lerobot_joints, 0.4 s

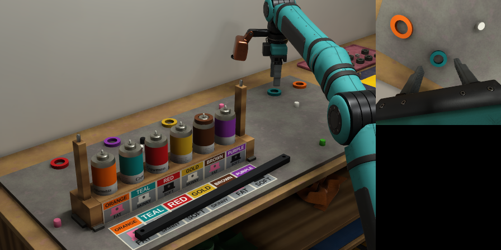R joints 45 38 45 0 97 -78, 727 -667 67, 0 0 -100, -54 84 0, 68. Base. Camera 29 897 738, 49 -75 -44, -84 -55 -1
{"j1.pos": 45.1, "j2.pos": 37.7, "j3.pos": 45.0, "j4.pos": 0.2, "j5.pos": 96.9, "j6.pos": -77.6, "grip.pos": 62, "forward.pos": 0.0, "left.pos": 0.0, "turn_left.pos": 0.0}

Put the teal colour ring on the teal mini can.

{"j1.pos": 45.0, "j2.pos": 37.1, "j3.pos": 47.6, "j4.pos": 0.1, "j5.pos": 94.8, "j6.pos": -77.6, "grip.pos": 62, "forward.pos": 0.0, "left.pos": 0.0, "turn_left.pos": 0.0}
